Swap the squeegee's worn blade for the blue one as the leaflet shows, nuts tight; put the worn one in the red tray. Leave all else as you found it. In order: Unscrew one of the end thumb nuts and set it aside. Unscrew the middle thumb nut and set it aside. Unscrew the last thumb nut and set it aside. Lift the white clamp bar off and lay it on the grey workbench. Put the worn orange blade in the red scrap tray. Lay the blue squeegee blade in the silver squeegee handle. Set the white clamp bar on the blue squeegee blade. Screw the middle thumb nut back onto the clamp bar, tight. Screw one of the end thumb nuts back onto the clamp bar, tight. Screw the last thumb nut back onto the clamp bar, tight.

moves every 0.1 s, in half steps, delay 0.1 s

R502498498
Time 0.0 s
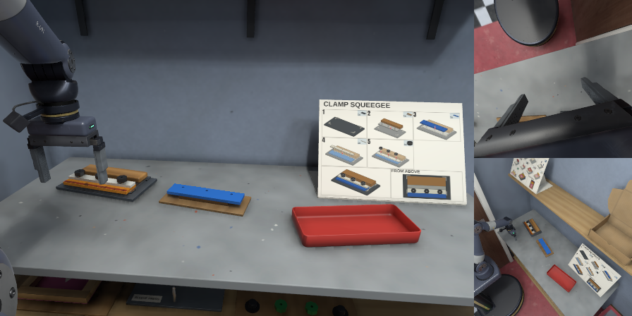C522 R415569389500600500400500504110e431461322

B505502499
B516507497
B531513495
B542518493
R498504506 B544519492
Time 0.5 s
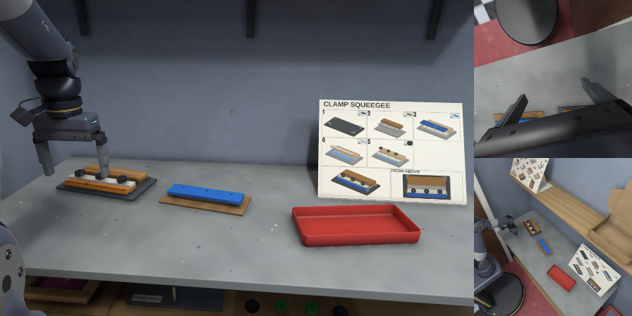C522 R413568398500600500400500505110e429461329

B539517492
B528512495
B514506497
hold
R504496494
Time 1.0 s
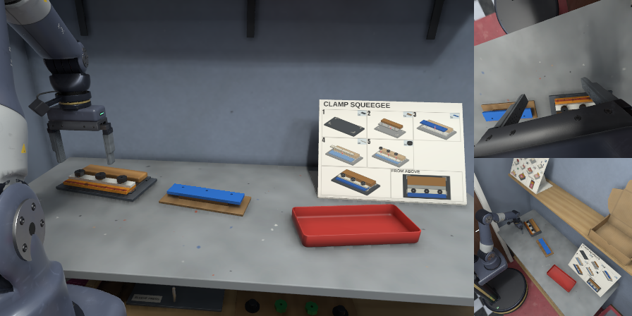C522 R409569415500600500400500507110e424461347

hold
hold
hold
hold
R503504512500520500460
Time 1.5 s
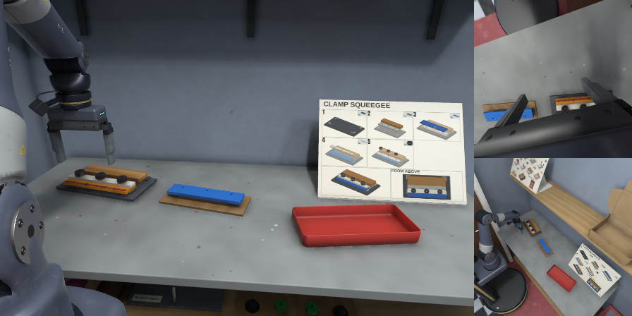C522 R410569415500600500400500507110e424461347

R505512528500544500460
R506520546500572500460
R507524558500594500460
R509528564502604500460
R509530568502610500463
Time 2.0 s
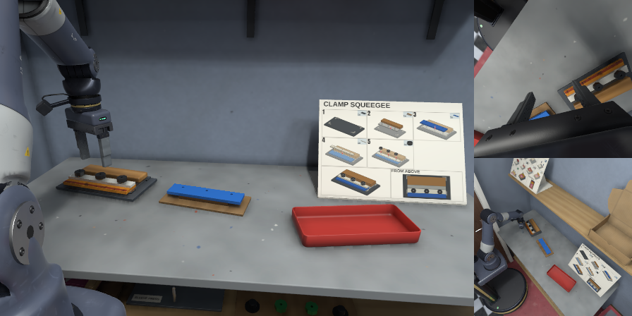C522 R411574426500600500422500562073e423466356

R509528568500610500500
R509528568500612500500
R509528568502612500500
R507530566502610498500
R507540562502602498500
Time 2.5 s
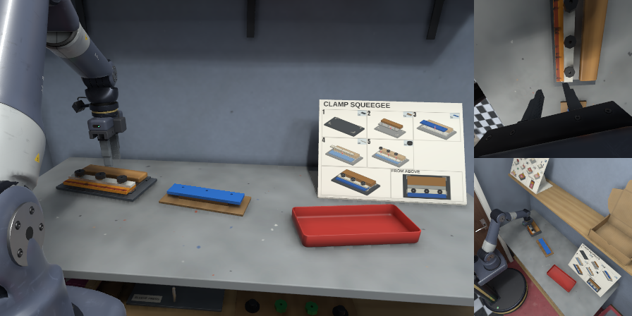C522 R413582445500600500513501599040e423477372

R508548550502582500500
R505546530502550500500
R502536510502522500500
R500518500
hold
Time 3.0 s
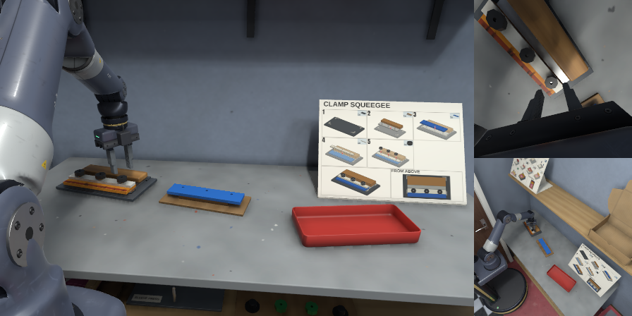C522 R413593454500600500561500579040e422488383

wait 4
R502496496
hold
hold
hold
R496510500500500500496
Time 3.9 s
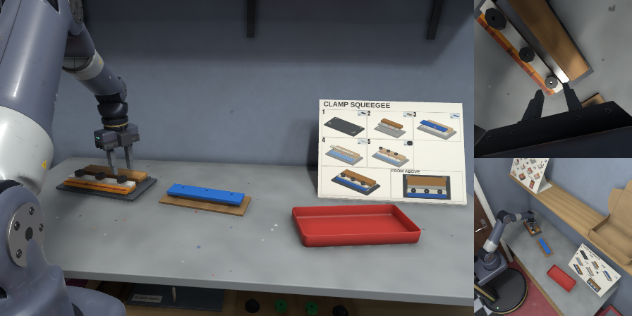C522 R414593454500600500560500580040e422488383

R494522502
R492530502
R494528500
R498524498
R500516500500502500489
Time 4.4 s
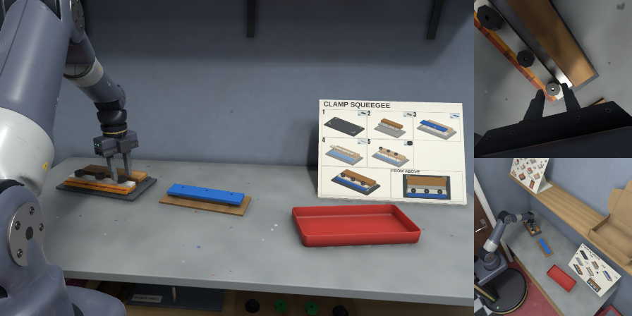C522 R412599454500600500560500580036e421491386

R502508498
hold
hold
R500504498500500500495
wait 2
R502504498500454500500
R502504498500408502500
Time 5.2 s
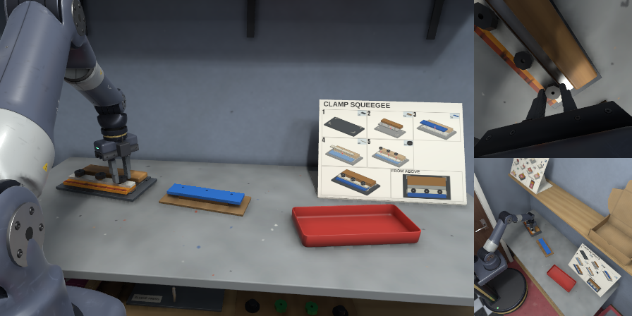C522 R412601455500600500558500582029e421492387

R502504498500390502500
R500504498500386500500
R500502498500386500500
R500502498500388500500
R502502498498388500500
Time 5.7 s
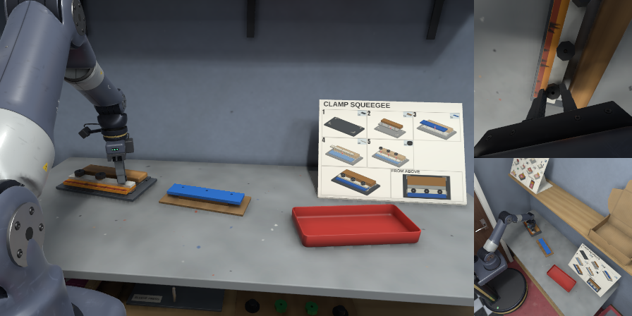C522 R412601455500600500461500592029e421492386

R502502498498386500500
R502502498500386500500
R502502498500386500500
R502502498500388500500
R502502498500388500500
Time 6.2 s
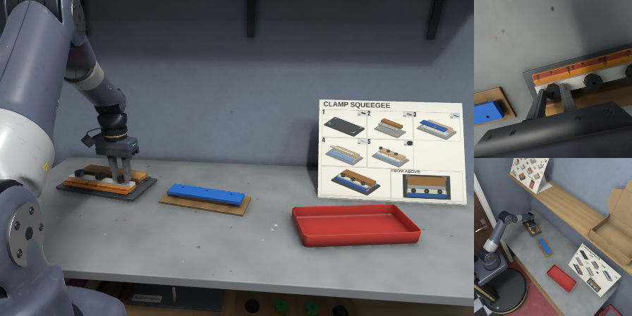C522 R412601455500600500401500514029e421492386

R502502498498386500500
R502502498498388500500
R502502498500388500500
R502502498500386500500
R502502498500386500500
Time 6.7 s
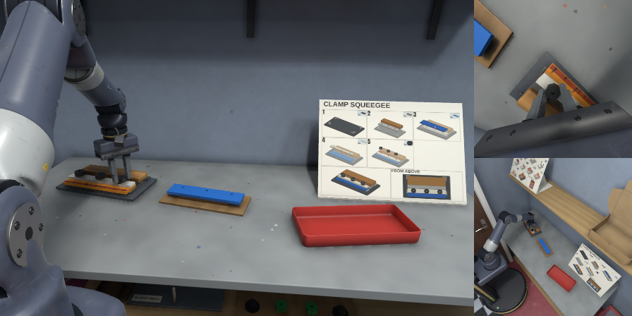C522 R412601455500600500437500422029e421492386

R502502498500386500500
R502502498500388500500
R502502498500388500500
R502502498498386500500
R502502498498388500500
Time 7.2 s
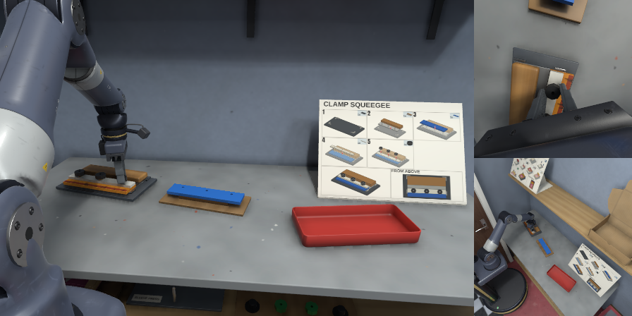C522 R412601455500600500536500407029e421492386

R502502498500390500500
R502502498500394500500
R502502498500418500500
R502502498500452500500
R502502498500476500500
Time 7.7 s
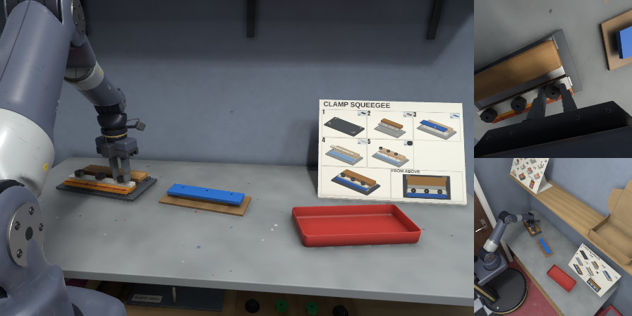C522 R412601455500600500594500467029e421492386

hold
hold
R502498498
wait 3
R500498498500500500510
R500498498500500500507
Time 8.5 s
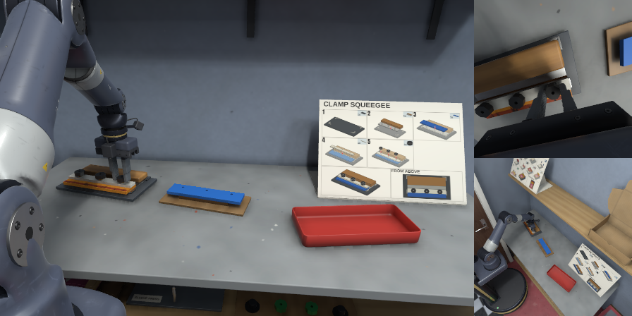C522 R412601455500600500596500474029e421492386

hold
hold
R502500498500504500500
R502500498500540500500
R502502498500586500500
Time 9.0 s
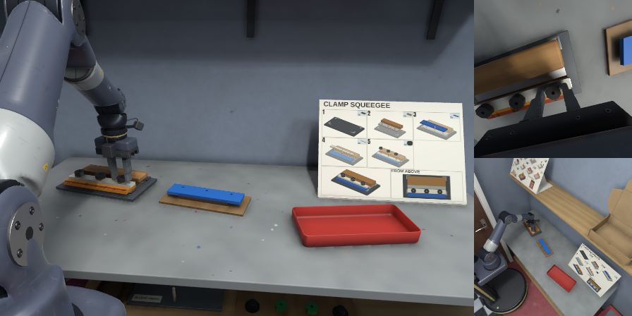C522 R412601455500600500595500469036e421492386

R502500498500614500500
R502500498500618500500
R500498498502620500500
R500498496502620500500
R500498496500622500500
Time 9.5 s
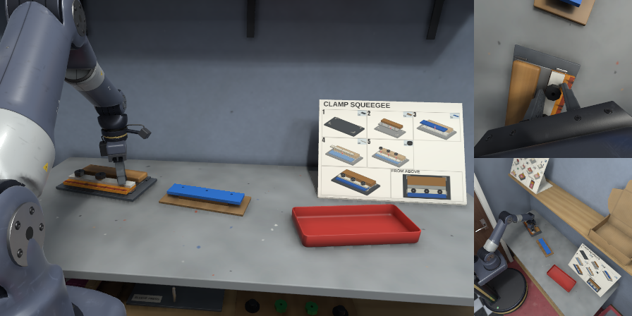C522 R412601455500600500522500402036e421493387

R502498498500622500500
R502498498500620500500
R502498498500618500500
R500498498500620500500
R500498498500620500500
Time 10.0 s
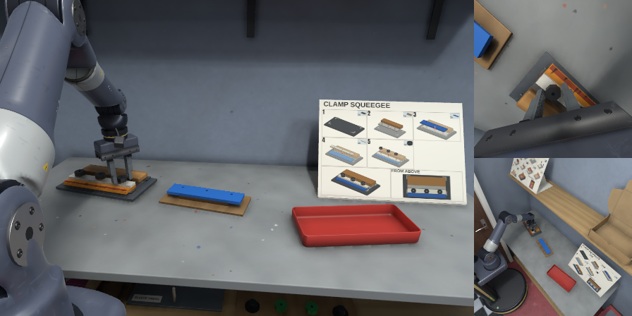C522 R412601455500600500421500439036e421492387

R500498498502618500500
R502498498502622500500
R502498498500620500500
R502498498500620500500
R500498498500620500500
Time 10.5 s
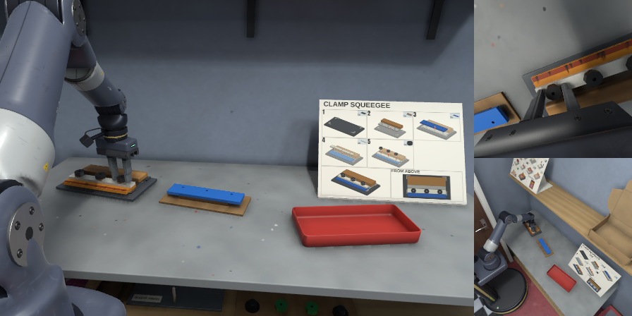C522 R412601455500600500410500544036e421492387

R500498498500622500500
R500498498500620500500
R502500498502618500500
R502498498502618500500
R502498498500620500500
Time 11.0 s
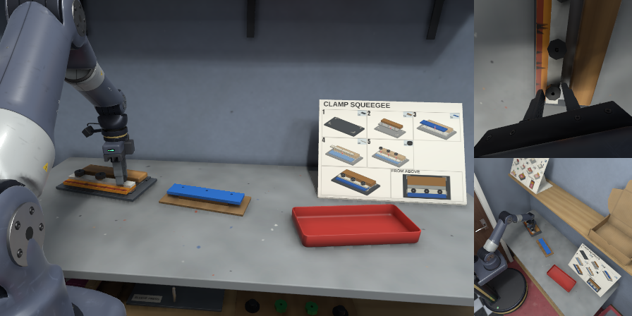C522 R412601455500600500499500600036e421493387

R500498498500622500500
R500498498500618500500
R500498496500592500500
R502498498500556500489
R502498498502528498500
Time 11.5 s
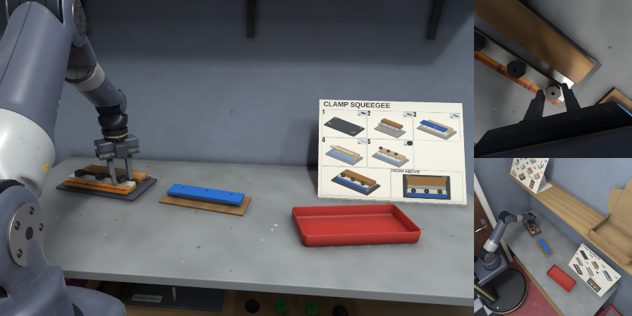C522 R412601454500600499583501556035e421493387

hold
R500498498500502500500
R500498498500496500500
R500498498500460500495
R500498498500412500500
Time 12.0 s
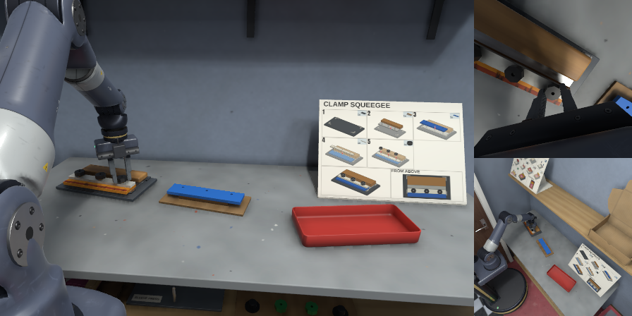C522 R412601455500600500585500553029e421492387

R500498498500386500500
R500498498500382500500
R500498498500380500500
R500498498498380500500
R500498498498378500500
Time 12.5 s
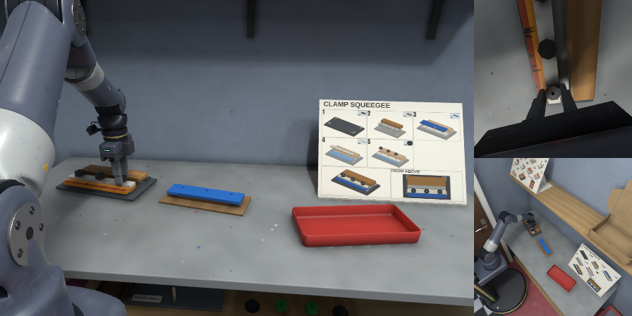C522 R412601455500600500497500600029e421492386

R500498498498378500500
R500498498498378500500
R500498496498382500500
R500498496498382500500
R502498496498382500500
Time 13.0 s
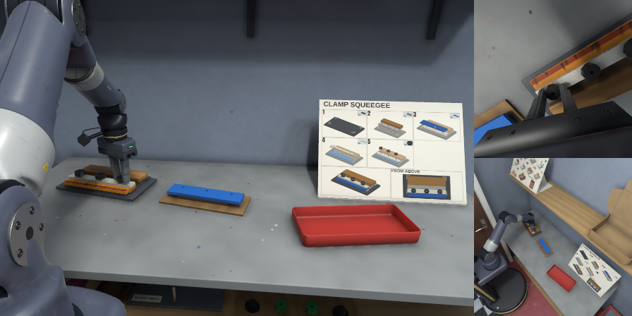C522 R412601455500600500408500540029e421492386

R502498498498380500500
R502498498498378500500
R502498498500378500500
R502498498500380500500
R502498498500380500500
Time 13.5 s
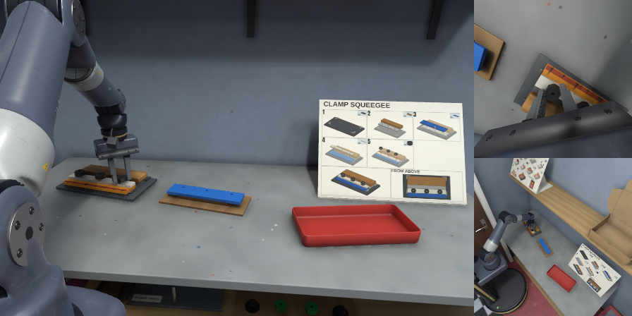C522 R412601455500600500424500435029e421492387

R502498498500380500500
R502498498498380500500
R502498498498380500500
R502498498500382500500
R502498498500380500500
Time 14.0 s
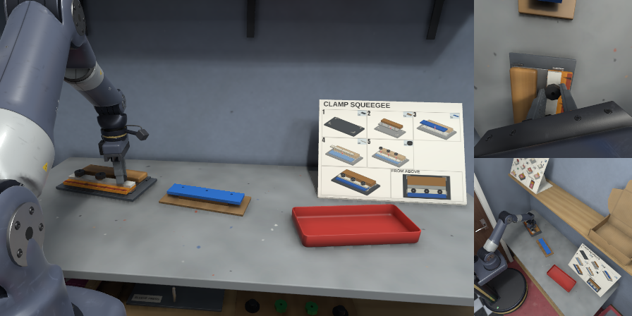C522 R412601455500600500524500403029e421492386

R502498498498378500500
R502498498498380500500
R502498498500408500500
R502498498500442500500
R502498498500472500500
